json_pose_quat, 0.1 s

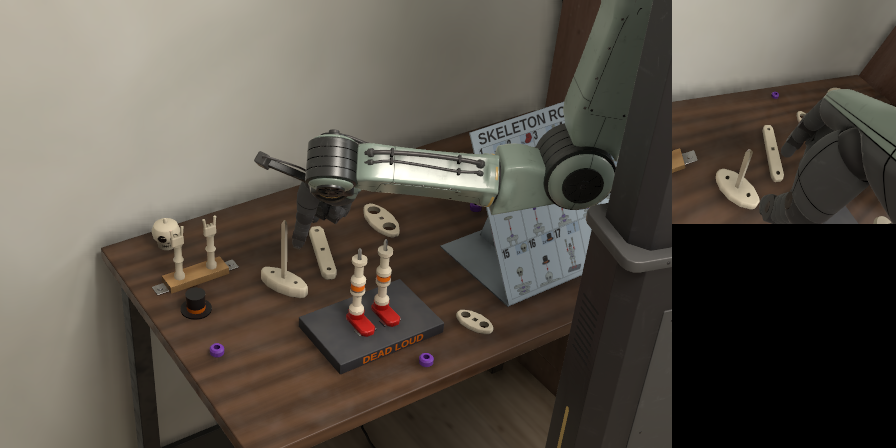R 320 381 155, 16 21 -96, 80 -59 1, 33, tips 19 20 148, 20 92 150, 8 52 89, -13 48 79. Base. Camera -1049 776 1216, 76 -25 -60, -28 -96 3
{"arm": {"position": [0.320, 0.381, 0.155], "rotation": [0.058, -0.885, -0.447, -0.121], "gripper": 0.033, "thumb": [0.019, 0.020, 0.148], "index": [0.020, 0.092, 0.150], "middle": [0.008, 0.052, 0.089], "ring": [-0.013, 0.048, 0.079]}, "base": [0.000, 0.000, 0.000]}

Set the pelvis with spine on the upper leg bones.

{"arm": {"position": [0.324, 0.389, 0.123], "rotation": [0.059, -0.909, -0.382, -0.153], "gripper": 0.032, "middle": [0.008, 0.052, 0.088]}}
